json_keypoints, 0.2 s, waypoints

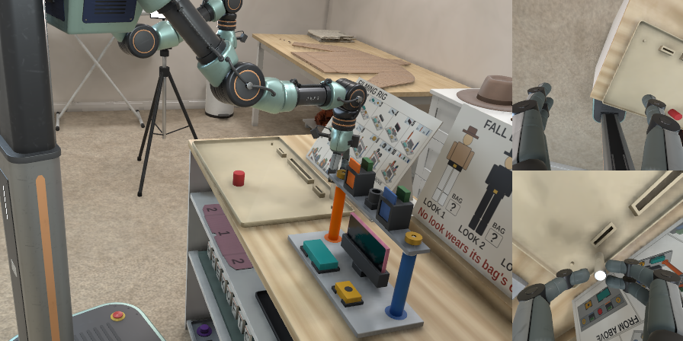R 573 -355 64, 0 0 -100, 85 53 0, 20, tips 0 -19 130, 12 18 131, -12 18 130. L 566 181 217, 0 0 -100, 0 -100 0, 126, tips 0 75 145, 12 -74 147, -12 -74 147. Base. Camera -394 -1214 643, 57 71 -41, 80 -60 8
{"right": {"points": [573.9, -354.4, 183.7, 556.6, -365.1, 63.8, 590.3, -344.0, 63.7], "thumb": [0.0, -18.9, 129.7], "index": [11.5, 18.0, 130.7], "middle": [-11.5, 17.7, 130.4]}, "left": {"points": [565.4, 181.4, 337.0, 565.9, 108.3, 217.0, 565.8, 254.4, 216.9], "thumb": [0.0, 75.1, 145.5], "index": [11.5, -74.1, 146.5], "middle": [-11.5, -74.1, 146.5]}, "base": [0.0, 0.0, 0.000]}

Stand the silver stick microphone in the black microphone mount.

{"right": {"points": [574.2, -354.0, 176.9, 557.4, -364.5, 56.9, 590.7, -343.6, 56.9], "thumb": [0.0, -18.9, 129.8], "index": [11.5, 17.8, 131.1], "middle": [-11.5, 17.8, 130.7]}, "base": [0.2, 0.0, 0.000]}
